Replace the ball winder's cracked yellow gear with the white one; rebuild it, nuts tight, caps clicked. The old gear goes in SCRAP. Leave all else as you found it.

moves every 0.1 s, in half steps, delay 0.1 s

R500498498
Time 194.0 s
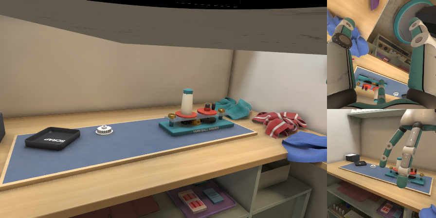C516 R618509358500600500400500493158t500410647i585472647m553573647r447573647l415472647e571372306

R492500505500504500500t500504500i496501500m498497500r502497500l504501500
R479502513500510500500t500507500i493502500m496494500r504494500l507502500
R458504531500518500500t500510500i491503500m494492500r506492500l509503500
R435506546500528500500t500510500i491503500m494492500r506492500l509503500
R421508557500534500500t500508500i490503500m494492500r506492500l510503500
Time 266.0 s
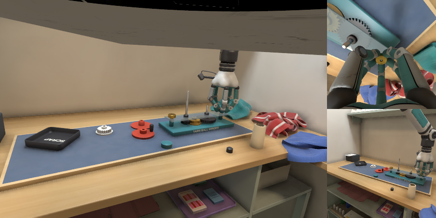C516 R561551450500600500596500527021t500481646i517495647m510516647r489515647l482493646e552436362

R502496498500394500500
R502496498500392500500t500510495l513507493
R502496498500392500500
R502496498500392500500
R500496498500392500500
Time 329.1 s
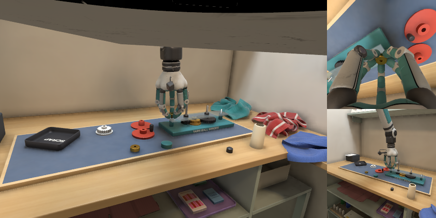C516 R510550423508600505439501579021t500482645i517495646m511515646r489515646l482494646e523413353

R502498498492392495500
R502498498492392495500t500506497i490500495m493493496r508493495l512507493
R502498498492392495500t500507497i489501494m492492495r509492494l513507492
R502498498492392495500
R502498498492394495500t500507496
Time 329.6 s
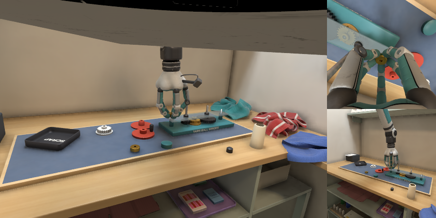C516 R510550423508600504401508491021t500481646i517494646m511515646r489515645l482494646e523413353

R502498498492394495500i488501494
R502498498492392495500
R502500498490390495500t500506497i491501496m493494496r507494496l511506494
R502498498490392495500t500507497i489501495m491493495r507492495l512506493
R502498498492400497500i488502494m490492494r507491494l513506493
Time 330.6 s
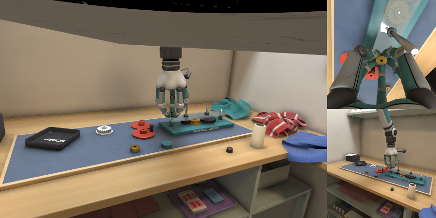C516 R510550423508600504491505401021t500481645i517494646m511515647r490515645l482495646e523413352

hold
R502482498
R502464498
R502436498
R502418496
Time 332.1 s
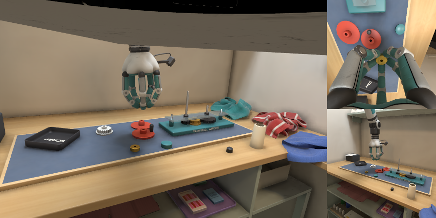C516 R484538399508600501450505414021t500482645i517495646m511516647r489515645l482494645e511398339

R427528426500534502500
R427526428500532502500
R429526428500532500500
R429528428498534500500
R429530428498534500500
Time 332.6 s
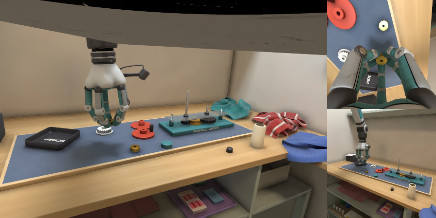C516 R464545379509600498426505433021t500482645i517495646m511516647r489515645l482494645e498400333

R432530432500532500500
R440540440500530500500
R453552453500528502500
R476556471500520502500
R493548488500510500500
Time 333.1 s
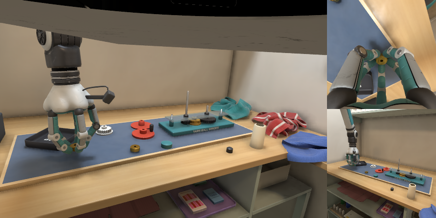C516 R448557364508600496410506456021t500482645i517495646m511516647r489515645l482494645e486409328

R502532498t500505498i491500496m491493495r506491495l510506494
R502514500t500503498i493499497m492495496r505493496l508505495
R502502500500500502500l509506495
Rt500505497i492501496m491494495r505492495l511506493
Rt500506497i491502495m490493494r506491495l513506493
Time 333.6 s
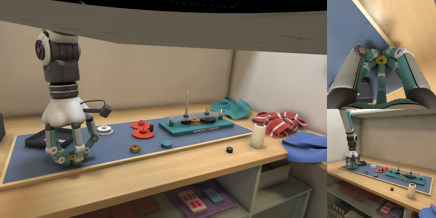C516 R448563364508600495409505459021t500481645i517494646m511515646r490515645l482494645e483414330

Rt500507497i489502494m489492494r507490494l514506492
Rt500496499i503499500m502502500r498502500l497499500
hold
Ri506498502m502504501r498503500l494499502
Rt500495500i506498502m503506502r498503501l494499502
Rt500497501i506498502r497504502
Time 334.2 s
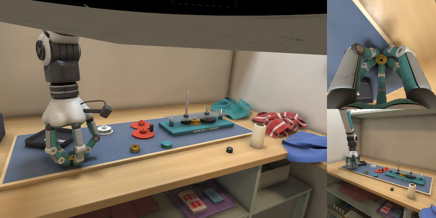C516 R448563364508600495409505459025t500478644i521493647m512516646r489516645l481493645e483415330

Ri506498502m503506502r496505502l494500502
Ri506498502m503506502l494500502
Ri506498502r496505502l494499502
Ri506498502m503505502r496505502l494499502
hold
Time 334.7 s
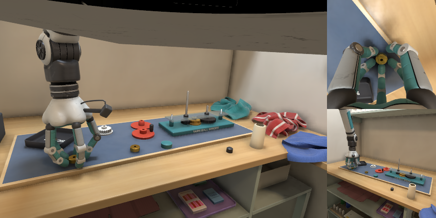C516 R448563364508600495409505459033t500475645i530490650m514520647r487519645l477494646e483414330

hold
R502484496i507498501m505505502r496505502l494497502
R504464498500502500500r496506502l494496502
R506438502500506500500i507498501m505505502r496506502l494496502
R514422505500512500500t500500501i507498501m503505501r496506502l494497502
R535422522502522500500t500499501i507498501m503504501r496505502l493498502
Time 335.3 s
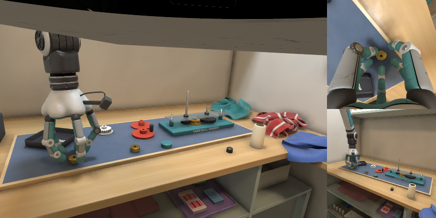C516 R448556364508600495408505460043t500475645i537488651m519525649r482525648l471490648e485409328

R559436540504532500500i507498501m502504501r496505502l493499502
R574452555504536500500i506498500m502504500r496505501l493498501
R580460559504538500500i506498500m502503500l493498501
R584464561504538500500i505498500m502503500r497504500l493498501
R584464559504538500500i506498500m503504500r497504500l493498501
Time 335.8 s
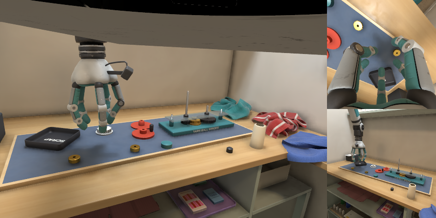C516 R463541375506600496401506488054t500474646i547485652m523531650r477533650l461487650e498397330

R584464559504538500500i505498500r497504500l493498501
R582464559504538500500i505499500m503504500r497504500l493498501
R582466559502538500500i505499499m503504500r497504500l493498500
R582466561502538500500i504499499m503504500r497504500l494498500
R584466561504536500500i504498499m503504500r497504500l494498500
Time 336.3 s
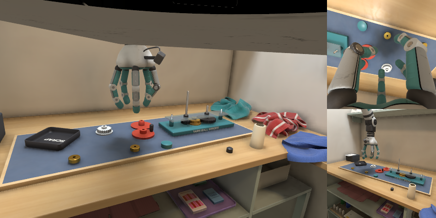C516 R485532392504600497403505523063t500473646i554483652m526537650r472538650l450484652e513392334

R582466561504536502500i505498499m503504500r497504500l494498500
R584468559504538502500i506498499m503504499r497504499l495498499
R584472561504538500500i506498499m503504499r497504499l496498499
R586480561502538500500i506498499m503504499r497504499l496498499
R586488563502538502500i505498499m504505500r496505500l495498499
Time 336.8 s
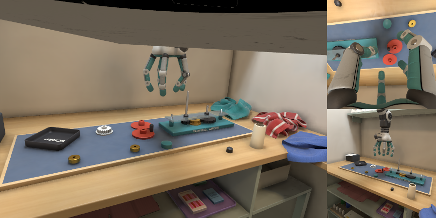C516 R507524409502600498417503555073t500473646i561480650m531542649r468544649l442481651e525391338

R586498563502538502500i505499499m504505500r496505500l495499499
R586504563502538500500i505499499m504505500r497504500l495499499
R586506561502538500500i505499499m503504499r497504499l495499499
R582504559504534502500i505498499m503504499l495498499
R563504544502526502500i504498499m503504499r498503499l495498499
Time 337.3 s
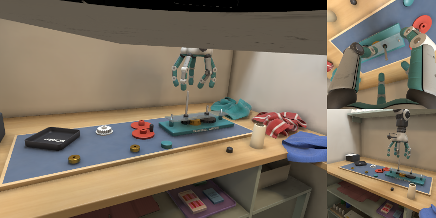C516 R529523426501600499442501581084t500473646i569478649m536549649r463550649l436479650e536398346

R542502529502518500500i504499499m503504499r497504499l495498499
R521500513502510500500i504499498m503504499r497504499l495499498
Rm503504499r497504499l496499498
Rm503504499r498503499l496499498
Rl496498499
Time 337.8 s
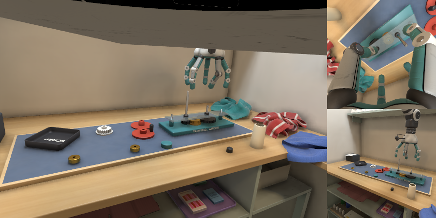C516 R539524433500600500454500589093t500473646i574476647m540555648r460556647l429477648e541403350

R502502498
R502514498
R500532498
R500562498
R500586500
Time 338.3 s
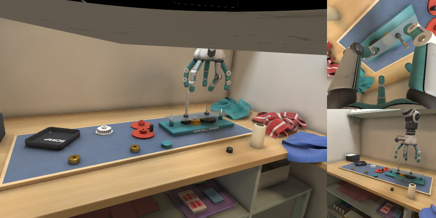C516 R539528433500600500454500589096t500474646i575476647m542558647r458557647l425475647e541405351

R502598500l499500500
R502594498
R502572498
R502546498
R502520498
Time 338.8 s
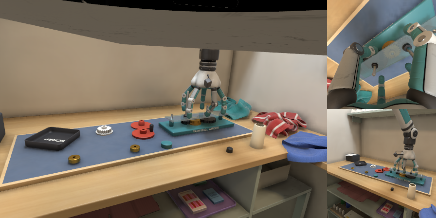C516 R539551434500600500454500589096t500474646i575476647m542558647r458557647l424475647e541420358

hold
hold
Rt500503501m496494501r504494501
hold
Rt500503501m496494501r504494501
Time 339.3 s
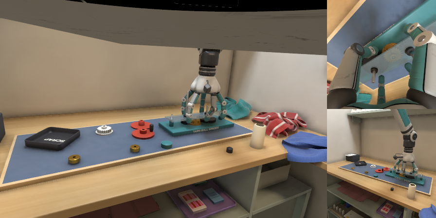C516 R539554434500600500454500589091t500475647i575476647m540555647r460555647l424475647e541422359

Rt500504501m496494500r504494500
Rt500504501m496494500r504494500
Rt500504501m496495500r504495500
Rt500504500m496495500r504494500
Rt500504500m496495500r504494500
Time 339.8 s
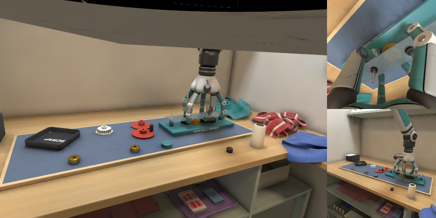C516 R539554434500600500454500589077t500480649i575476647m535548648r465548648l424475647e541421359

Rt500505500m496494500r504494500
Rt500505499r504494500
Rt500505499m496494500
Rt500505499
R502496498m497493500
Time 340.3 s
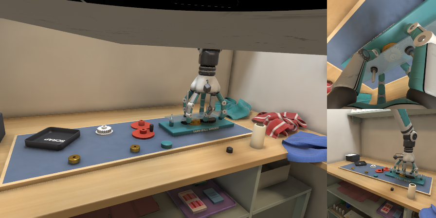C516 R539554434500600500454500589074t500481650i575476647m534547648r466548648l424475647e541421359

R502484498
R502466496
R502434496
R502408496
R502392498
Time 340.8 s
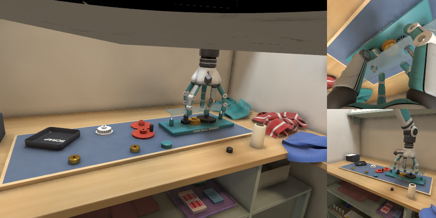C516 R539544433500600500454500589074t500481651i575476647m534547648r467547648l424475647e541416357

R500392498
R496406494
R487426487
R464452466
R442474446
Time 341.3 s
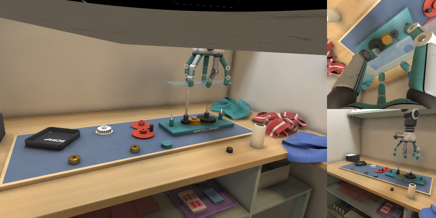C516 R537521432500600501454499589073t500481651i575476647m534546648r467547648l424475647e541400348

R427492430
R423502427
R423506427
R423508427
R425520429
